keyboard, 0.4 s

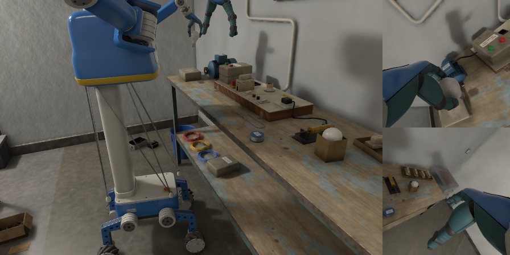R 78 75 864, 0 100 0, 69 0 -72, 96, tips 15 -12 123, 21 106 124, 4 106 125. L 14 177 1852, -13 99 -6, -89 -14 -43, 52, tips 15 -14 124, 21 -81 125, 4 -81 125. Base. Camera 1298, -2 41 91, 100 5 0

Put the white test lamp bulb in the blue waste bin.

R> d1 f2 s3 L> d1 r1 s3 x15 B -7 18 -0.4
